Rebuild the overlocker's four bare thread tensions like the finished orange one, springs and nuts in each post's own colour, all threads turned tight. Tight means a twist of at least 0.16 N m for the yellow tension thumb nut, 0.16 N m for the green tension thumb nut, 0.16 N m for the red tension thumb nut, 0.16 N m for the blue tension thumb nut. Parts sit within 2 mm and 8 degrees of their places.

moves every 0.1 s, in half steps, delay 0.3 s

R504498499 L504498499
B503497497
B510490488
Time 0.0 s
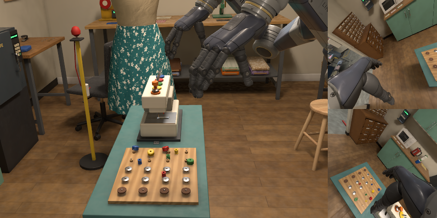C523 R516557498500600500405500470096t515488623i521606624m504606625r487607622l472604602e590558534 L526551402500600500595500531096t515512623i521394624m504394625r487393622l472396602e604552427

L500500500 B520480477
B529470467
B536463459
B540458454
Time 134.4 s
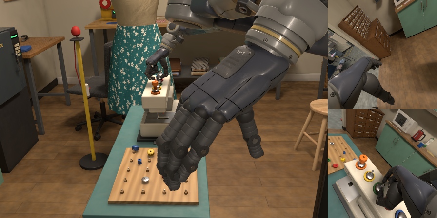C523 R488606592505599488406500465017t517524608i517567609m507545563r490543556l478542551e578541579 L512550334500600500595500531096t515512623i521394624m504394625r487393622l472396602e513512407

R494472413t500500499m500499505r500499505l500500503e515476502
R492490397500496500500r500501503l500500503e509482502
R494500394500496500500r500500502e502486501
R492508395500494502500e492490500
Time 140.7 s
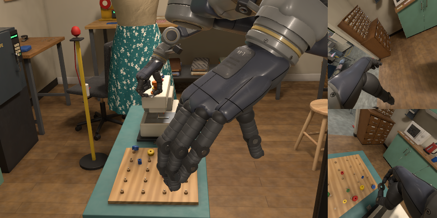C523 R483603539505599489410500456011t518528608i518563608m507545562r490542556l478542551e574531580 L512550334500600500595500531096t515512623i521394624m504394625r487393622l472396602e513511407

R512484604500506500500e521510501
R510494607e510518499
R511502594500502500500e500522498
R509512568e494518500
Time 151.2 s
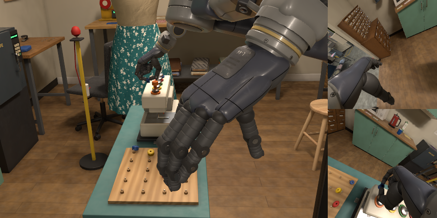C523 R480595563498599488401500515003t518533606i519557609m507545562r490543556l478542551e580518579 L512550334500600500595500531096t515512623i521394624m504394625r487393622l472396602e513512407

R520484602500502500500e519534503
R520494602e505532503
R520504602500502500500e497538503
R520508604e486542503
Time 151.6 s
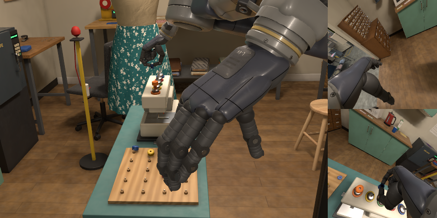C523 R484589585498599487401500517003t518533606i519557609m507545562r490543556l478542551e588524580 L512550334500600500595500531096t515512623i521394624m504394625r487393622l472396602e513512407

R520514604e476534502
R518518596
R514526571
R510534541502502500500
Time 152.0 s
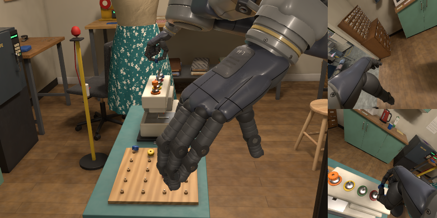C523 R488591608498599487402500518003t518533606i519557609m507545562r490543556l478542551e586532580 L512550334500600500595500531096t515512623i521394624m504394625r487393622l472396602e513512407

R506530517
R503518503
R502508500
hold
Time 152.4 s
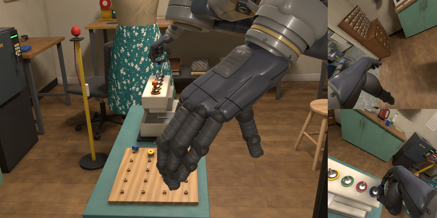C523 R490598619498599487402500518003t518533606i519557609m507545562r490543556l478542551e581538580 L512550334500600500595500531096t515512623i521394624m504394625r487393622l472396602e513512407

hold
hold
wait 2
R503496495
hold
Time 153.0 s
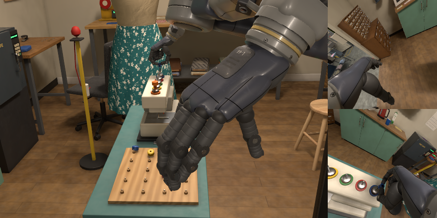C523 R490600620498599487402500519003t518533606i519557609m507545562r490543556l478542551e580539580 L512550334500600500595500531096t515512623i521394624m504394625r487393622l472396602e513512407

hold
R503498497
Rt501505498i501490494
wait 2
R502500500
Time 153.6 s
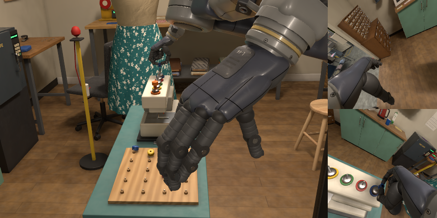C523 R490599619498599487402500519003t518533606i519557609m507545562r490543556l478542551e581539580 L512550334500600500595500531096t515512623i521394624m504394625r487393622l472396602e513512407

R502504500
R501508498
R501510498
R503508497
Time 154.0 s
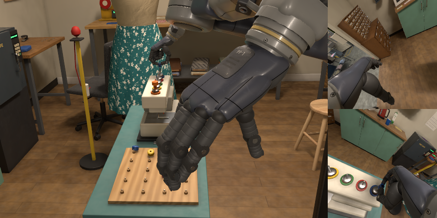C523 R491600619498599487402500519003t519533607i518557609m507545562r490543556l478542551e581540580 L512550334500600500595500531096t515512623i521394624m504394625r487393622l472396602e513512407

R503508497
R503510497
R501510498
R501508498
